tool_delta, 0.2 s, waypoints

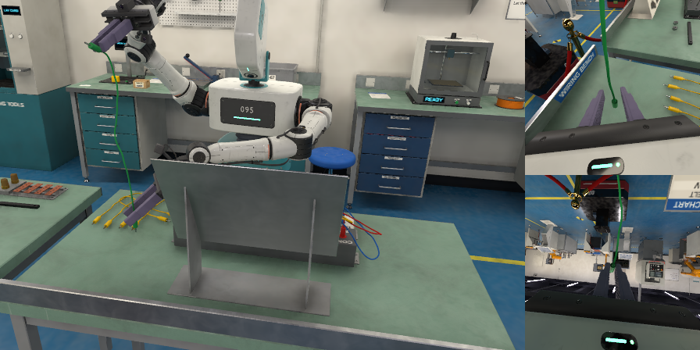R -371 118 1018, -27 38 -88, 95 -5 -32, 12. L -356 582 1046, -72 64 -24, -32 0 95, 38. Base. Camera 725, 1 39 92, 100 -3 0

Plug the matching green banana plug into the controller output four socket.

R500500500500500500488 L500500500500500500500
